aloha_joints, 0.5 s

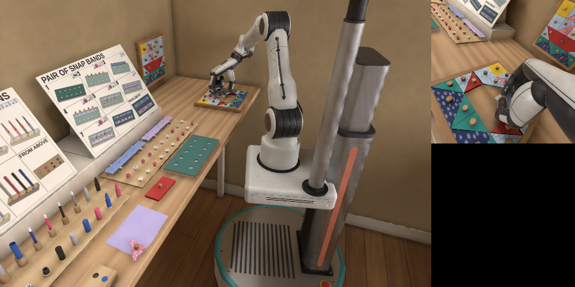R joints 74 27 91 10 97 -129, 334 -430 20, -3 26 -96, 96 29 5, 0, tips 24 51 155, 26 81 157, 9 62 99, -14 58 88, -31 57 79. Torso joints 390. Base. Camera 192 991 640, 10 -84 -54, -99 -12 0
[1.288, 0.474, 1.582, 0.180, 1.700, -2.249, 0.00, 0.024, 0.051, 0.155, 0.026, 0.081, 0.157, 0.009, 0.062, 0.099, -0.014, 0.058, 0.088, -0.031, 0.057, 0.079, 0.390, 0.000, 0.000, 0.000]

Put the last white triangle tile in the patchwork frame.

[1.288, 0.475, 1.584, 0.183, 1.695, -2.250, 0.02, 0.025, 0.048, 0.155, 0.026, 0.083, 0.158, 0.009, 0.062, 0.098, -0.015, 0.058, 0.087, -0.030, 0.057, 0.080, 0.390, 0.000, 0.000, 0.000]
